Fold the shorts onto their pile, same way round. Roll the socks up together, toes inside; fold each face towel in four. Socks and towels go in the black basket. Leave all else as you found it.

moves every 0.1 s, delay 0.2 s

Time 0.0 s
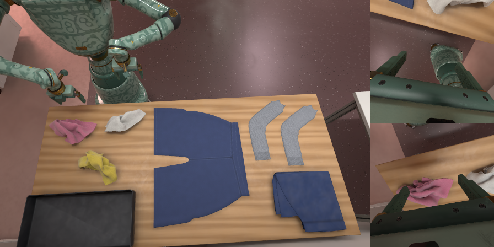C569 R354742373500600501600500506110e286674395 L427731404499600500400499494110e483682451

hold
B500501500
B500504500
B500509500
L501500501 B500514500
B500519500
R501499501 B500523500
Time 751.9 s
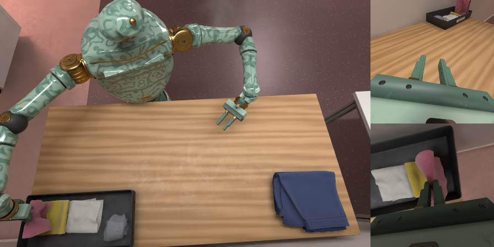C569 R339736235493596474401492494008e336683322 L541736336435534432433516573030e570700444

R519501502500500504500
R518500501500500505500
R517500501499500506500
R517500501499500507500
R517500502500500507500
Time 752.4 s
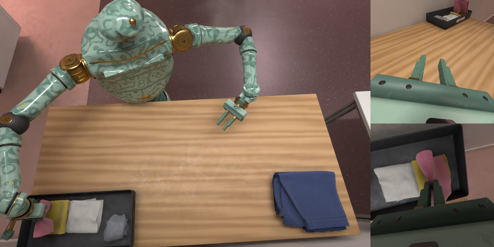C569 R350737235485595473402483494008e339682320 L541736336435534432433516573030e570700444

R518500501500500506500
R517500501500500506500
R518500502500500507500
R517500502499500507500
R518501501499500507500
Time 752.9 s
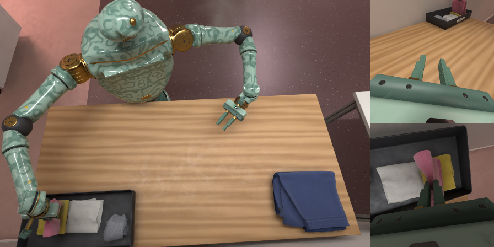C569 R359737236474593473404471494008e344681317 L541736336435534432433516573030e570700444

R517501501500500507500
R517501502500500508500
R517501502500500507500
R517502501500500507500
R516504501500500507500
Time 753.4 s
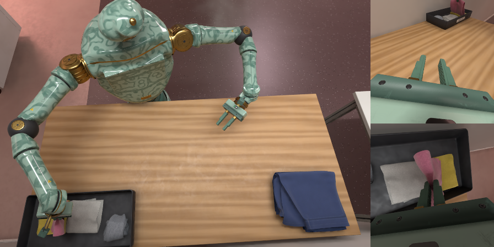C569 R368738236462588472409459495007e352680314 L541736336435534432433516573030e570700444

R516505501499500506500
R516506502499500506500
R515507502499500506500
R514508501500500506500
R511508501500500504500
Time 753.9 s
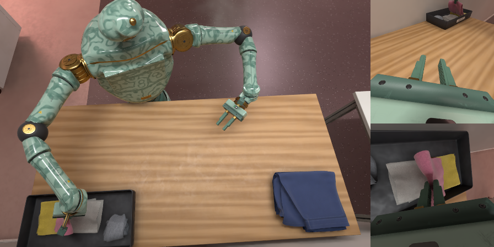C569 R377741237452583471414449495007e361680310 L541736336435534432433516573030e570700444

R508505501500500503500
R503502501
hold
R500499500
R500499500
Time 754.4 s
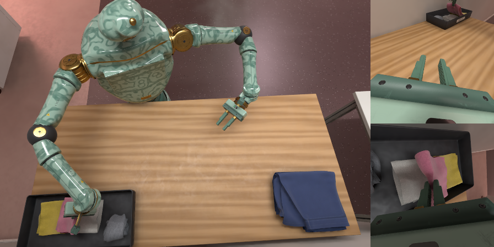C569 R382744237446579471418443495007e368682309 L541736336435534432433516573030e570700444

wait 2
R503502501500500501500
R507505501500500502500
R510508500500500503500
R512510500499500504500
R512511500499499504500
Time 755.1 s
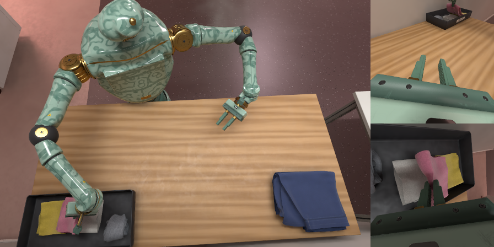C569 R384745237446579471419442495007e370683308 L541736336435534432433516573030e570700444

R512512500500499504500
R512513501500500503500
R512513501499500503500
R511513500499500503500
R511514500
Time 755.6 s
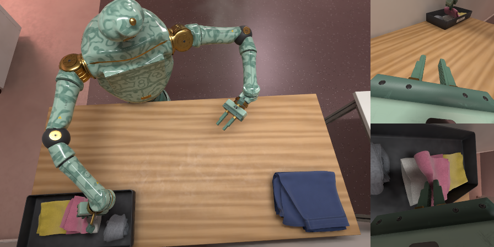C569 R390752237441575471423437495007e379688307 L541736336435534432433516573030e570700444

R510515501500500502500
R509514501500500502500
R507511501500500502500
R505508501
hold
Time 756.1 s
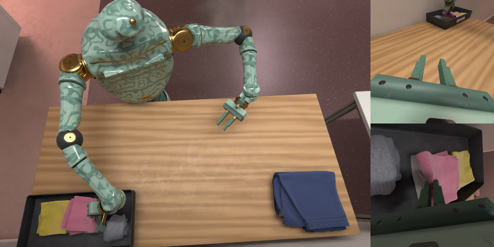C569 R396759237438573471425434496007e389695308 L541736336435534432433516573030e570700444

hold
hold
hold
R503500500
R506500500
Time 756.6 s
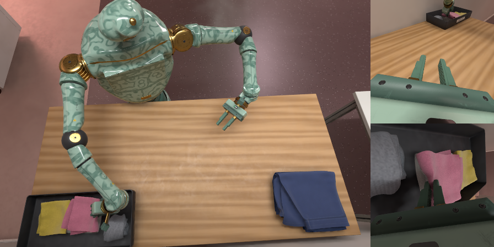C569 R397762238437572470426433495007e391697308 L541736336435534432433516573030e570700444

R508501500
R508500500500500499500
R508500500
R507500500
R505500501
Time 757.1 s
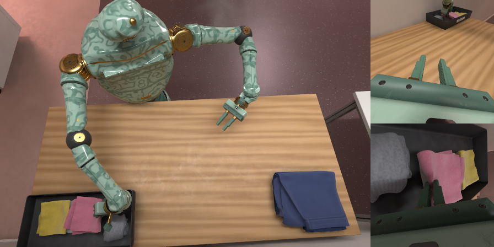C569 R401762237438573471425434495007e394698309 L541736336435534432433516573030e570700444

hold
hold
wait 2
R498498500500500500509
R497497500500500500517
R497497500
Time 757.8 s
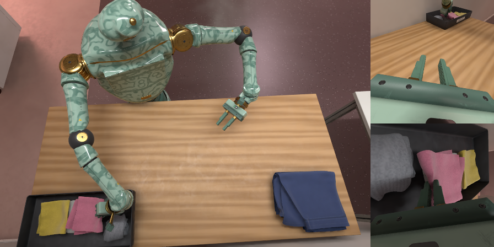C569 R402762237438573471425434495007e397699309 L541736336435534432433516573030e570700444

R498497501
R500495502
R503492503
R507488504
R511485506500500500503
